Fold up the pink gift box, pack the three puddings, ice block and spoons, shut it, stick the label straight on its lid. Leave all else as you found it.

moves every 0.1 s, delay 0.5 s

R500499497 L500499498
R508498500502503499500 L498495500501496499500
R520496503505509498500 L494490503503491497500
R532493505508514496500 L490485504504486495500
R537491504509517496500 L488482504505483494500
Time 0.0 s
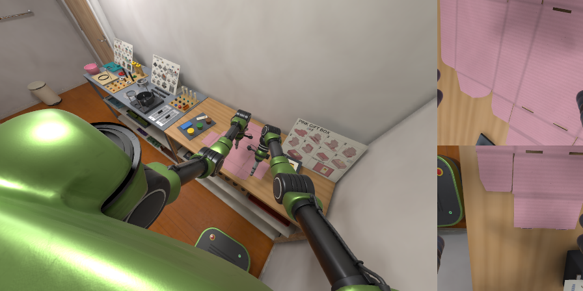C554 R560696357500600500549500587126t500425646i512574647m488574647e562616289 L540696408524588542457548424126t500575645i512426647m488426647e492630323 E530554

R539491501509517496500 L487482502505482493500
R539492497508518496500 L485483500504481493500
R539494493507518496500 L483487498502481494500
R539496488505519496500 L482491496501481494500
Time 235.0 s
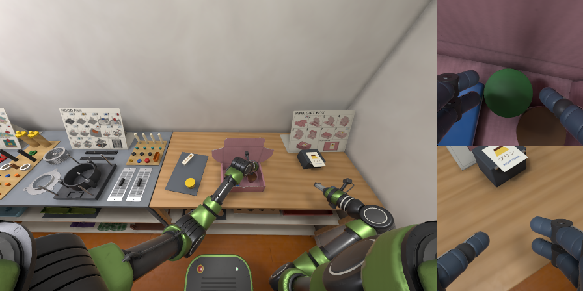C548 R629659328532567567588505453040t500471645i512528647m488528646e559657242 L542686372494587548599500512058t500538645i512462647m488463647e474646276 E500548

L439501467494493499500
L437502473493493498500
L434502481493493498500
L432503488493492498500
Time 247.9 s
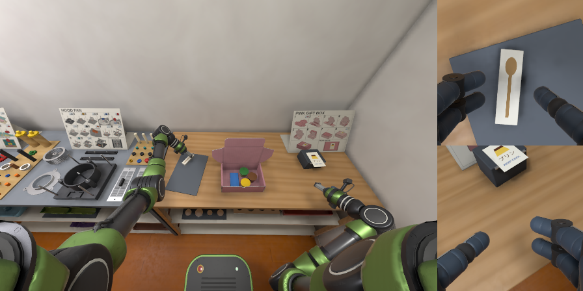C548 R629659328532567567588505453040t500471645i512528647m488528646e559657242 L448690400518594529584500446044t500531645i512469646m488469646e437627309 E500548

hold
hold
hold
hold
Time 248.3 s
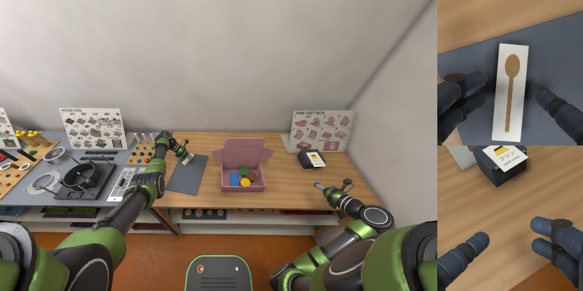C548 R629659328532567567588505453040t500471645i512528647m488528646e559657242 L449699400518594529584500446045t500532645i512469647m488469647e436625311 E500548

hold
hold
L501500499
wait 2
Lm500499500
hold
Lt500496500i500504500m500504500
Lt500488500i500512500m500512500
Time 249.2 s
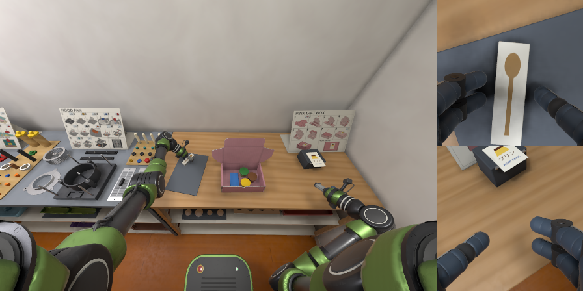C548 R629659328532567567588505453040t500471645i512528647m488528646e559657242 L449700400518594529584500446045t500532645i512469647m488469647e436624311 E500548

Li500512500
Lt500488500i500512500m500512500
Lt500499500i500501500m500501500
Lt500496498i500503498m500502499
L500500498t500492496i500507497m500505498
Lt500490496i500508497m500507498
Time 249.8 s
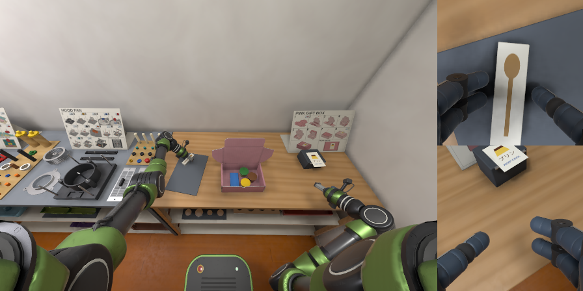C548 R629659328532567567588505453040t500471645i512528647m488528646e559657242 L449700400518594529584501446038t500528645i512473647m488472647e436624311 E500548

Lt500490497i500509498m500508498
Li500509497
L499497499t500494499i500507498m500506498
L500484499
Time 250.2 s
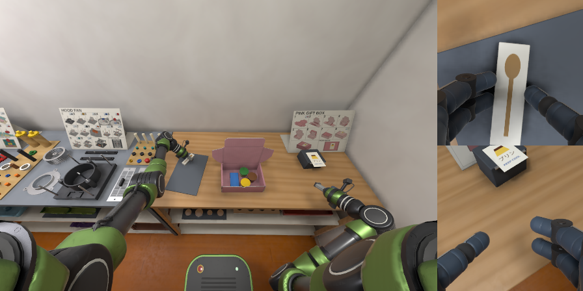C548 R629659328532567567588505453040t500471645i512528647m488528646e559657242 L449700400518594529584500446026t500522645i512479647m488478647e436624311 E500548

L500469499
L501455497501499500500m500505499
L503450494503499499500
L510454483507496496500t500492497i500508498m500506498
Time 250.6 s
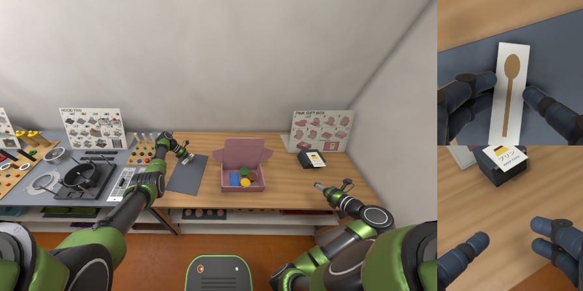C548 R629659328532567567588505453040t500471645i512528647m488528646e559657242 L449700400518594529584500446025t500521645i512479647m488478646e436624311 E500548

L517462472512493492500t500491497m500508498
L523474462515491489500t500490497i500509498
L526481457518490488500i500509497
L530485454518489488500
